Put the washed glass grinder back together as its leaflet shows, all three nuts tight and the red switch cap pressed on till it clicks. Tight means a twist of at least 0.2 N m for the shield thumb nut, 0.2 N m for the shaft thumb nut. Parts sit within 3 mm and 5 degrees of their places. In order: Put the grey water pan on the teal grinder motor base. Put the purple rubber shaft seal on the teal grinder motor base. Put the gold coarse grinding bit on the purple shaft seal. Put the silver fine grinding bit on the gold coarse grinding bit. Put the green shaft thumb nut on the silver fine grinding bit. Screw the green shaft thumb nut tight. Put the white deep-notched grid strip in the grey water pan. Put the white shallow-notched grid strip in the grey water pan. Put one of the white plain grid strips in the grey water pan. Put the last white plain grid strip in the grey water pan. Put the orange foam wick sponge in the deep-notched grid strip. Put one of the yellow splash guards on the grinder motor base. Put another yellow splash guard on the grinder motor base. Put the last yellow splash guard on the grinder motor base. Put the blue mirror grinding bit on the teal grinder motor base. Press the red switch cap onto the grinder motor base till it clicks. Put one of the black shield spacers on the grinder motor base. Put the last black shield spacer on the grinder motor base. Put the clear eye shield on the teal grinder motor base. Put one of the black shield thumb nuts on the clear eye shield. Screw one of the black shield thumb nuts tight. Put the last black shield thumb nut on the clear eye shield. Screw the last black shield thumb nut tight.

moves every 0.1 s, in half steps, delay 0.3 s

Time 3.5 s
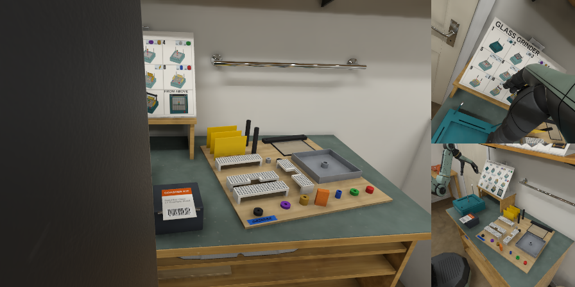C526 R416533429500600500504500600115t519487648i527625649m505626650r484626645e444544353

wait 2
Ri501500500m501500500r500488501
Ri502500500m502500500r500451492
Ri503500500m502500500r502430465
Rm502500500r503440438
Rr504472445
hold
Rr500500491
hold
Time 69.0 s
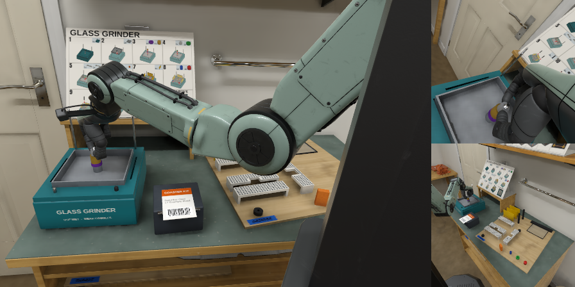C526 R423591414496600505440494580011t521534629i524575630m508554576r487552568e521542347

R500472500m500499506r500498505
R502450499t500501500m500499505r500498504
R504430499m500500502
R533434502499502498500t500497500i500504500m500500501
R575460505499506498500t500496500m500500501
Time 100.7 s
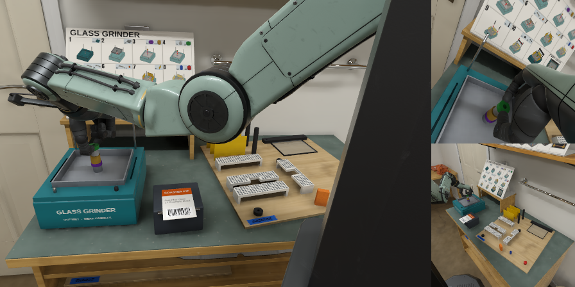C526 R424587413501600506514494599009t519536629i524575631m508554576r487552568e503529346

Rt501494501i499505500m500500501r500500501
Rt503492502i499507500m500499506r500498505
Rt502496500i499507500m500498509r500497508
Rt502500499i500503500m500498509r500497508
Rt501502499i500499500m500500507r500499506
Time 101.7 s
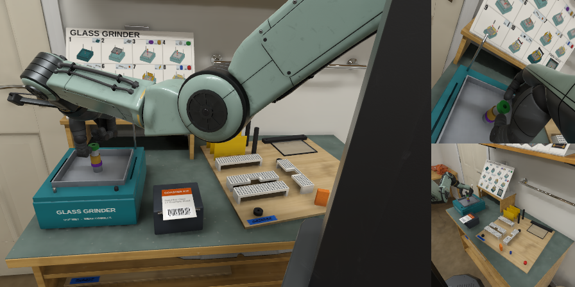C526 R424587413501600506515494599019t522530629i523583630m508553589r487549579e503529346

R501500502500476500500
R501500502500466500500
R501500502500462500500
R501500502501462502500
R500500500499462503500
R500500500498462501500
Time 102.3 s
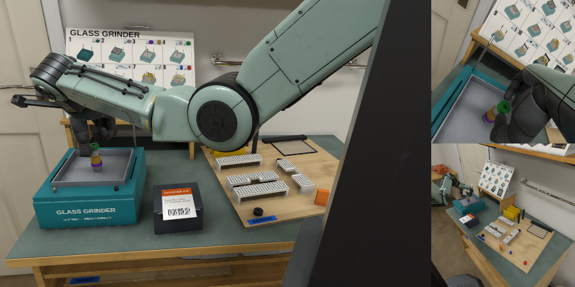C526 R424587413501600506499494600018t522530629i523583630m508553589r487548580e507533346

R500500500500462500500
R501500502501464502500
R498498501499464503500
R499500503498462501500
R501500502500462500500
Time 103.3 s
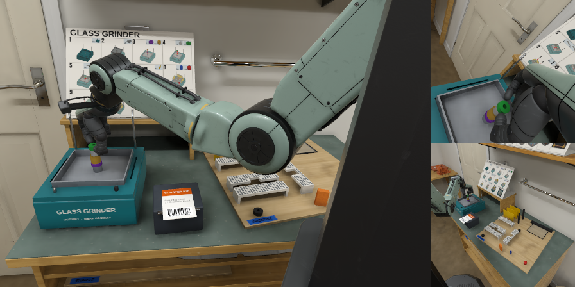C526 R423587414497600504430495571018t522530629i523583630m508553589r487548580e523542348

hold
hold
Rt500503500i500497500
Rt500505500i500495500
hold
Ri501495500
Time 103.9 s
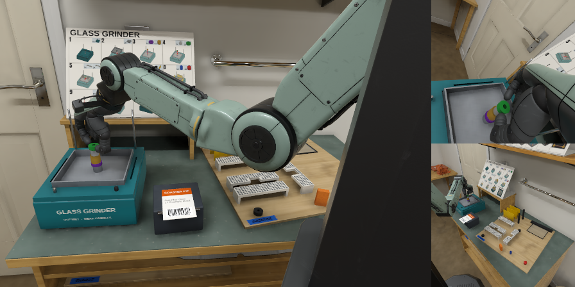C526 R423587414496600503423495564018t522530629i523583630m508553589r487548580e523542349

Ri501495500
Rt500496500i501495500
Rt500498500i500499500
Rt501505498i501495497m500500499r500500498
Rt501513495i502489494m500500496r500500496
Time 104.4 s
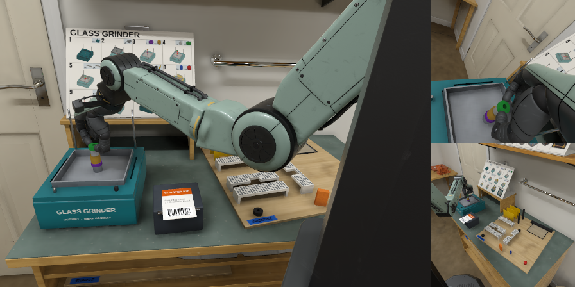C526 R423587414496600503423495564011t522534629i524575631m508553589r487548580e523542349

Rt502517493i503485492
Rm500500496r500500496
Rt501516493i502484492m500500496r500500497
R499498498500508500500i502484492m500500496r500500497
R500500500500524500500m500500496r500501497
R502500499500536500500m500500496r500501497
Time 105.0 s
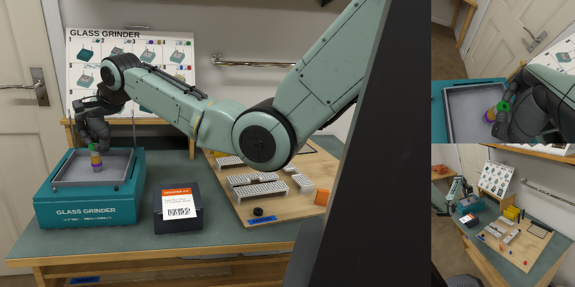C526 R423587414496600503423495564008t523536628i525574630m508553585r487549575e523542349

R503500501500538500500
R503500501500538500500t505515493m500500497r500501497
R502500499502540499500
R502500499502540499500m500501498r500501498
R502500499500538500500t508515493m500501498r500501498
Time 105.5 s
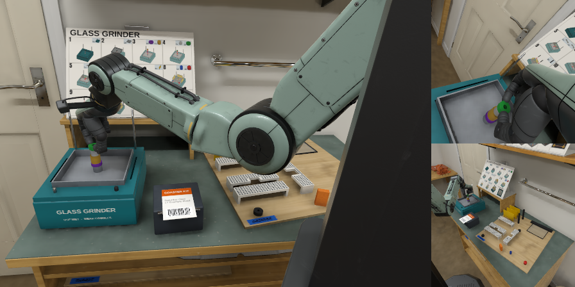C526 R423587413496600504443494582008t518536628i524575631m508553579r487550571e520542346

R500500500500538500500
R496500498500538500500
R495500496502538499500
R495500496501540497500
R495500496499540498500
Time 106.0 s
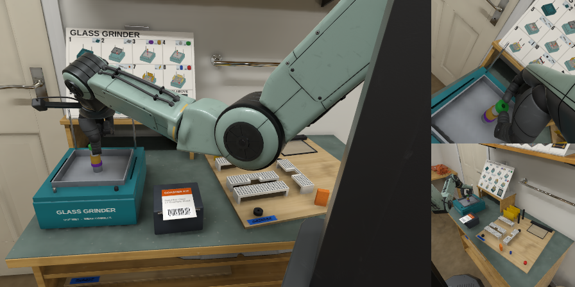C526 R424587414498600505476495597008t518536628i524573630m508554576r487551567e513538345

R495500496500538500500
R496500498500530500500
Rt509515493i502485493
hold
hold
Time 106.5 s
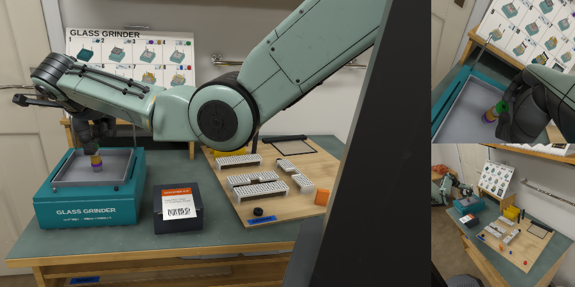C526 R424587413500600506512494599007t517537628i525573630m508554576r487551567e504530346

Rt505508497i501492497
Rt499500500i501500500
Rt500499500
R498500497i500501500
Rt501499499
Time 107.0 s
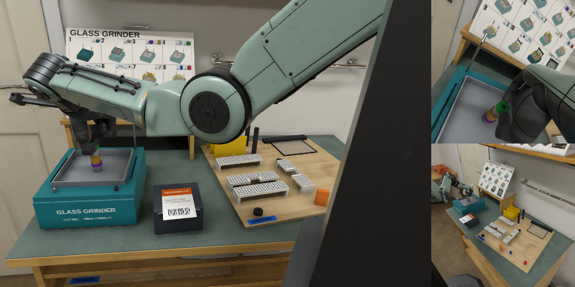C526 R424587413500600506515494599008t516537629i524574630m508554576r487551567e503530346

Rt501498499i500500499
Rt501494501i500504499m500500501r500500501
Rt504492500i499508499m500499506r500498506
Rt504496501i498509500m500498509
Rt504500500i499504501m500498509r500499506
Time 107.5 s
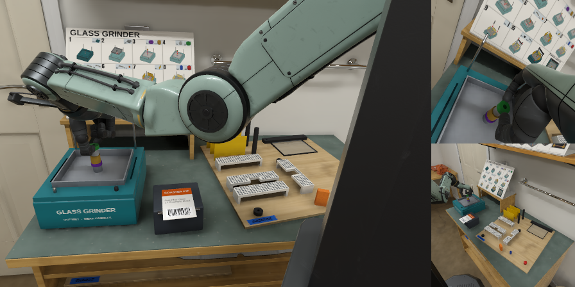C526 R424587413501600505515495599013t517533628i524577630m508554576r487551567e503529346

Rm500500507r500499507
Ri500498500m500501505r500499506
hold
Ri500499500
Rm500500501r500500501
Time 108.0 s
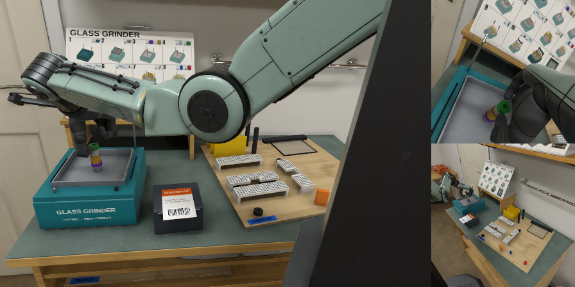C526 R424587413501600505515495599019t522530629i523583631m508552588r487548578e503529346

R500492500
R500480500
R500466500
R502458499
R500466500
R500484500
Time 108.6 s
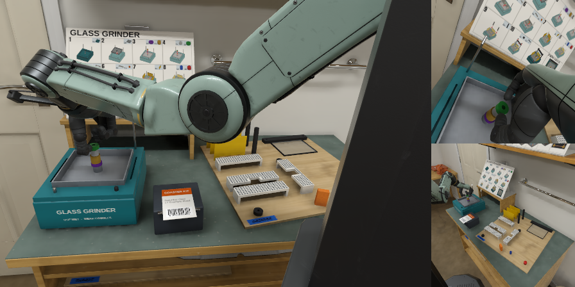C526 R424585413501600505515495599018t522530629i523582630m508553589r487548580e503529346

hold
hold
hold
Rt501497505i500505507m500500505
Rt501486515i501518517m499502524
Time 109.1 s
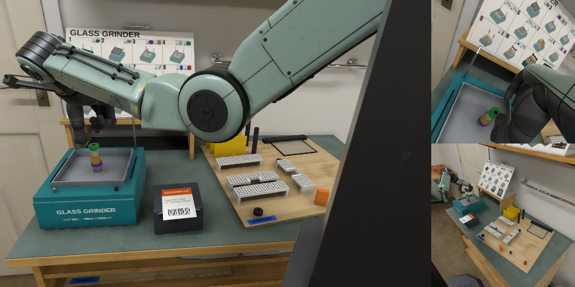C526 R424578413501600505515495599018t522530629i523582630m508553589r487548580e503529346

Rt502471520i503532519m498526549
Rt501465513i504532510m499564552
Rt497472504i507522502m501562534
Rm502542510
Rt497494498m502520500
Rt499498499i501502499
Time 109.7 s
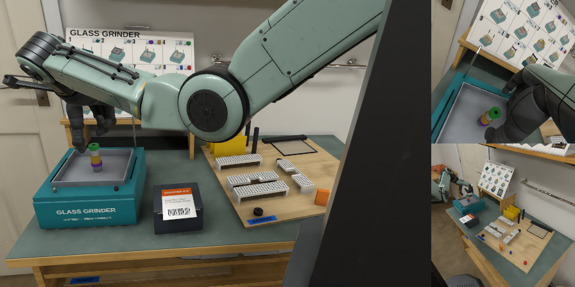C526 R424578413501600505515495599089t523497649i526618650m506594647r487548580e503529346

Ri501502500
hold
Rt500504501i500498501m500499500
R508490502500504500500t500510501i500491501m500495500
R518478502500510500500t500512501i500488501m500492500
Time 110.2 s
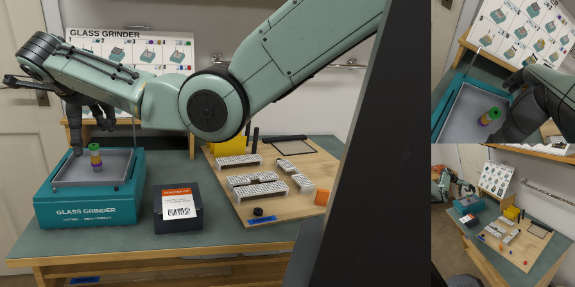C526 R424578413501600505515495599115t520487647i530625649m508625650r487548580e503529346

R542478506500514500500t500512501i500488500m500490500
R568488508500516500500t500511500i500490500m500490500
R590498512500520500500t499511500i500490500m500489500
R606506516498522501500t500511500i500490500m500489500
R616514516498522501500t500511500i500489500m500489500
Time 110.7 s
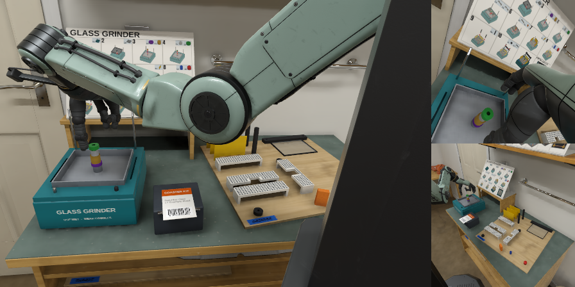C526 R431575414501600506523494597093t520501649i531611650m508616650r487548580e507533346

R618516515499524498500t500511500i500489500m500489500
R620518514499524498500t500509500i500495500m500489500
R618518515499524498500t500502500i500496500m500494500
R619518517499524498500t500502500i500496500m500495500
R619516517499526498500i500497500m500499500
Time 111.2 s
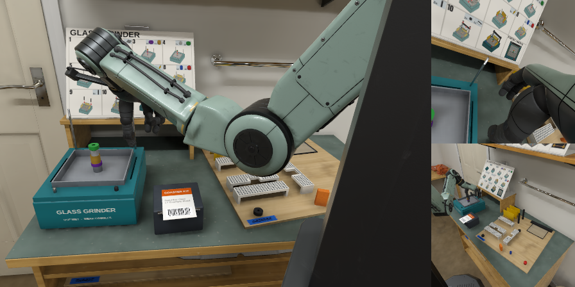C526 R461577418500600505543496590059t520518649i531595650m508599650r487548580e525545344

R620516514499526498500t500499500i500499500
R618516515500526500500t500501500i500499500m500498500
R618518515500526500500t500508499i500495499m500496499r500500499
R618518515499526498500t499500500i500499500m500499500
R619518517499526498500t500499500m500499500r500500501
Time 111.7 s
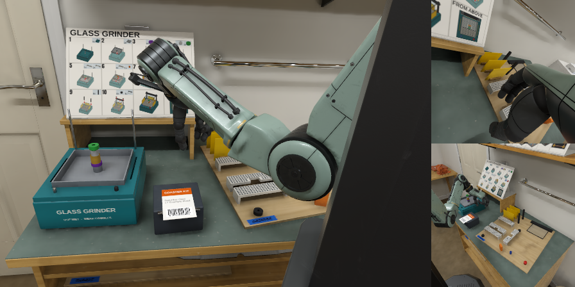C526 R490581422501600504561497579052t520521649i531591650m508593650r487548580e539551342

R619516517499526498500r500500501
R618516515499526498500i500501500
R618516515499526498500
R616516516499526498500
R616518516499526498500
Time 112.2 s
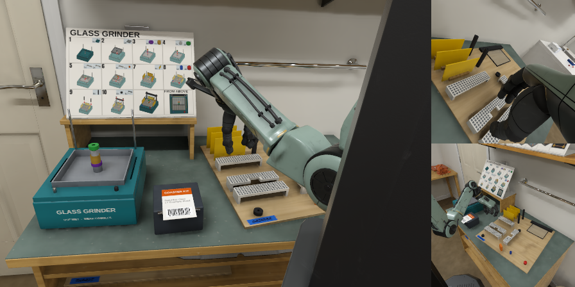C526 R527586427500600502580499560050t519521649i531590650m508590650r487548580e555555338

R615524518500524500500
R612534517500524500500
R594546512501520497500
R568554508501516497500
R539554505
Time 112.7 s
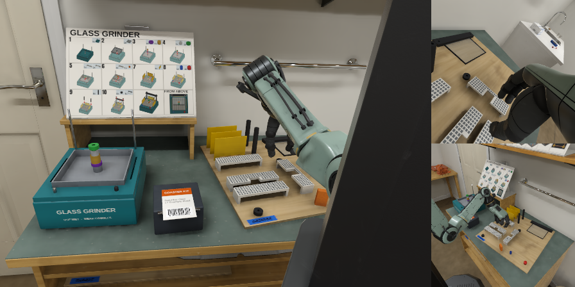C526 R556591431499600500591500541050t519521649i531590650m508590650r487548580e561556337

R517546503501504497500
R506530501
R501510502502500499500
R500502500
hold
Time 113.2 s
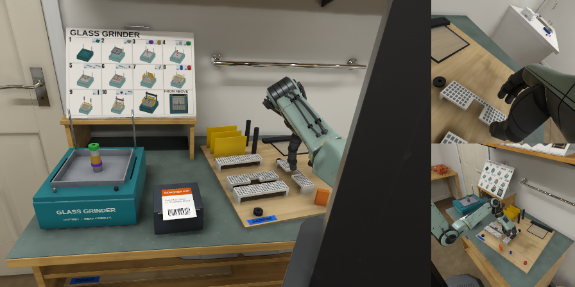C526 R572605433500600499596500529050t519521649i531590650m508590650r487548580e564556337

hold
R498514501
R498532501
R498538501
R500536500t500501500i500499500
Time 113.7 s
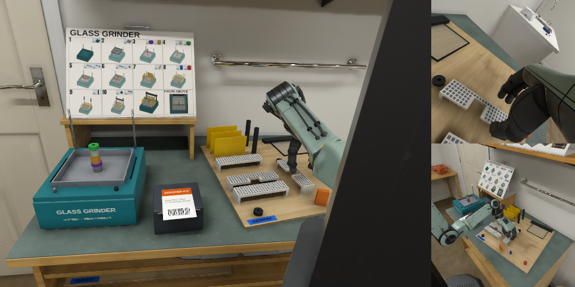C526 R572606434500600500596500529050t519521649i531590650m508590650r487548580e564556337

R500524500t500504500i500495500m500496500
R500510500t500505500
Rt500505500i500494500m500495500
Rt500504500i500494500m500496500
Rt500504500i500494500m500496500
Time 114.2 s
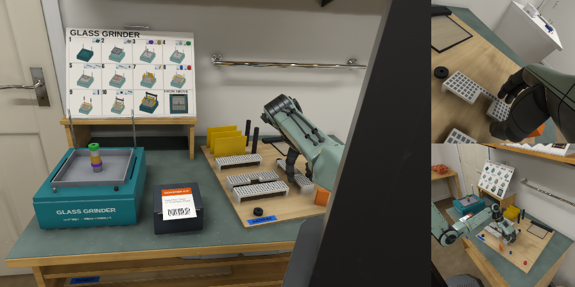C526 R572615434500600500596500529045t520523649i531588650m508588650r487548580e564556337

Rt500499500i500499500m500496500
Rm500495500
Rt500505499i499496499m500499500r500500499
Rt501514498i499492499m500497499r500500497
Rt501520496i499490498m500495498r500500496
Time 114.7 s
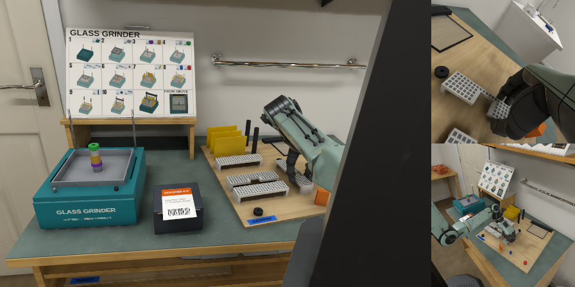C526 R572615434500600500596500529038t519525649i531583650m508583650r487548580e564556337

Rt502520495m499493497
Rt502520496i499489497m499492497r500500496
Rt502519496i499488497
R500486500500498500500r500500497
R500468500r500501497
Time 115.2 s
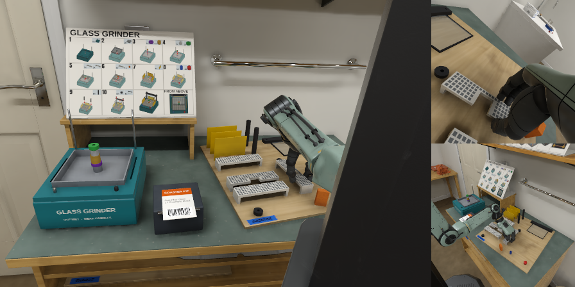C526 R572615434500600500596500529034t519528648i531582650m508582650r487548576e564556337

R496448498498496501500
R489430498498492501500r500501497
R470416498500488500500
R449410495500482500500r500501497
R423420493500478500500
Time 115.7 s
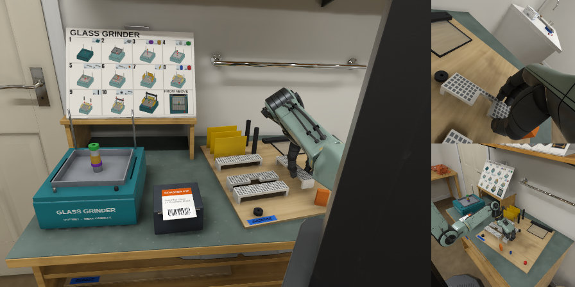C526 R571606434500600500595500532034t519528649i531581650m508582649r487549571e564556336

R404440492500474500500
R391460491498470501500r500502499
R384474491498470501500
R380480489498470501500
R380480489498468501500
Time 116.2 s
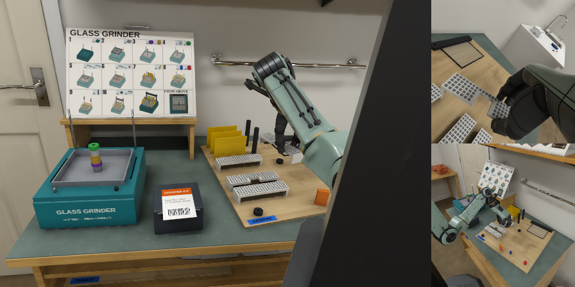C526 R552585432500600501586499551034t519528649i531581650m508582649r487550568e559556337

R381482487498468501500
R382482489499468503500
R380482489499466503500
R380482489501466502500
R381482490501466502500
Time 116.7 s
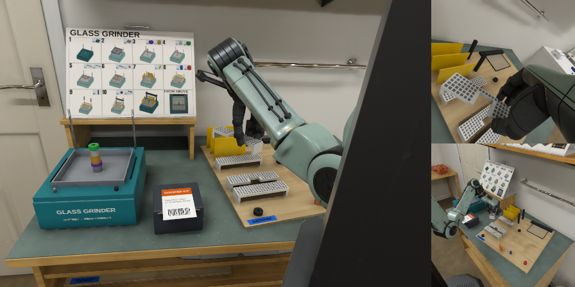C526 R519580428501600500568499573034t519528649i531581650m508582649r487552567e550554340

R381482490499466503500
R380482489499466503500
R380480489499466503500
R381480487498466501500
R380482489501466502500
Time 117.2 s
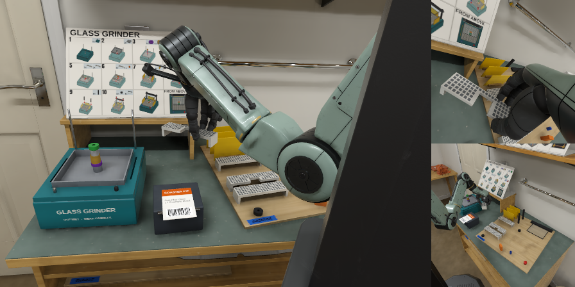C526 R486575425501600501541499591034t519528649i531581650m508582649r487552567e537550344

R380484489501466502500
R382488489499466503500
R387508489499466503500
R395536490501470502500
R421558493501478502500
